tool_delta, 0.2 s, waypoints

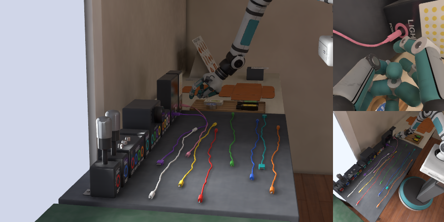R 134 453 2323, -67 73 13, -5 -21 98, 26, tips 0 15 122, 25 -8 147, 15 22 147, 16 -12 101, 22 8 78. Base. Camera 519, 0 21 98, 100 0 0

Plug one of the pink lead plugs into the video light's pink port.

R502498501502496500510t500512479i500499500m499500500r496495492l497498515 B500500500
